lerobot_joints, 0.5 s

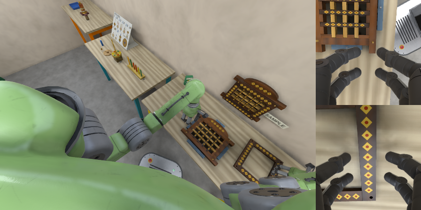R joints 64 13 47 25 32 -101 83, 307 -652 61, 2 -1 -100, -44 -90 0, 51, tips 18 -33 147, 18 33 146, -18 33 147, -18 -33 147. L joints -31 -21 89 35 60 -128 50, 406 -73 194, -12 -20 -97, -86 50 0, 23, tips 18 20 147, 18 -19 146, -18 -19 146, -18 19 147. Torso joints 749. Base. Camera 94 20 836, 46 17 -87, 35 -94 0
{"right_j1.pos": 63.8, "right_j2.pos": 12.6, "right_j3.pos": 47.4, "right_j4.pos": 25.2, "right_j5.pos": 32.0, "right_j6.pos": -101.2, "right_j7.pos": 83.5, "right_grip.pos": 40, "right_thumb_x.pos": 18.3, "right_thumb_y.pos": -33.3, "right_thumb_z.pos": 146.9, "right_index_x.pos": 18.4, "right_index_y.pos": 33.4, "right_index_z.pos": 146.4, "right_middle_x.pos": -18.4, "right_middle_y.pos": 33.4, "right_middle_z.pos": 146.6, "right_ring_x.pos": -18.4, "right_ring_y.pos": -33.4, "right_ring_z.pos": 146.9, "left_j1.pos": -31.4, "left_j2.pos": -20.8, "left_j3.pos": 88.9, "left_j4.pos": 34.7, "left_j5.pos": 59.6, "left_j6.pos": -127.7, "left_j7.pos": 49.8, "left_grip.pos": 18, "left_thumb_x.pos": 18.4, "left_thumb_y.pos": 19.6, "left_thumb_z.pos": 146.8, "left_index_x.pos": 18.4, "left_index_y.pos": -19.1, "left_index_z.pos": 146.5, "left_middle_x.pos": -18.4, "left_middle_y.pos": -18.8, "left_middle_z.pos": 146.1, "left_ring_x.pos": -18.4, "left_ring_y.pos": 19.2, "left_ring_z.pos": 146.6, "t1.pos": 748.6, "forward.pos": 0.0, "left.pos": 0.0, "turn_left.pos": 0.0}

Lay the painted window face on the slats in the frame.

{"right_j1.pos": 63.7, "right_j2.pos": 13.7, "right_j3.pos": 44.2, "right_j4.pos": 24.8, "right_j5.pos": 30.3, "right_j6.pos": -97.6, "right_j7.pos": 81.9, "right_grip.pos": 40, "right_thumb_x.pos": 18.3, "right_thumb_y.pos": -33.1, "right_thumb_z.pos": 146.9, "right_index_x.pos": 18.4, "right_index_y.pos": 33.1, "right_index_z.pos": 146.3, "right_middle_x.pos": -18.4, "right_middle_y.pos": 33.0, "right_middle_z.pos": 146.7, "right_ring_x.pos": -18.4, "right_ring_y.pos": -33.8, "right_ring_z.pos": 146.8, "left_j1.pos": -31.4, "left_j2.pos": -20.8, "left_j3.pos": 88.9, "left_j4.pos": 34.7, "left_j5.pos": 59.6, "left_j6.pos": -127.7, "left_j7.pos": 49.8, "left_grip.pos": 18, "left_thumb_x.pos": 18.4, "left_thumb_y.pos": 18.8, "left_thumb_z.pos": 146.8, "left_index_x.pos": 18.4, "left_index_y.pos": -18.4, "left_index_z.pos": 146.4, "left_middle_x.pos": -18.4, "left_middle_y.pos": -18.3, "left_middle_z.pos": 146.1, "left_ring_x.pos": -18.4, "left_ring_y.pos": 19.2, "left_ring_z.pos": 146.5, "t1.pos": 748.6, "forward.pos": 0.0, "left.pos": 0.0, "turn_left.pos": 0.0}
